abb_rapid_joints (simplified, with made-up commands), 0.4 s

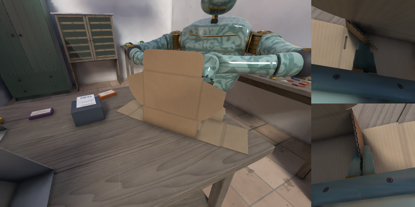R joints 95 32 -92 107 67 -87 101, 627 -100 36, 62 7 -79, 12 -99 0, 2. L joints 100 30 -89 101 86 -92 107, 623 96 59, 46 -6 -89, 6 -99 10, 0. Torso joints 170. Base. Camera 1064 240 365, -72 -50 -48, -57 82 -1
T_ROB_R: MoveAbsJ [95.4,32.3,-91.7,106.9,66.6,-87.0,100.8], v10, fine, tool0;
T_ROB_R: g_MoveTo 2.2;
T_ROB_L: MoveAbsJ [100.2,29.8,-89.0,101.2,85.8,-92.2,107.1], v10, fine, tool0;
T_ROB_L: g_MoveTo 0.0;
Set_torso [169.8];
Set_base [0.0,0.0,0.0];

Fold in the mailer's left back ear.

T_ROB_R: MoveAbsJ [94.9,32.0,-92.1,105.9,66.7,-86.5,100.0], v20, fine, tool0;
T_ROB_R: g_MoveTo 0.0;
T_ROB_L: MoveAbsJ [98.8,40.8,-87.9,110.7,83.9,-89.4,100.5], v150, fine, tool0;
Set_base [0.0,0.1,0.0];
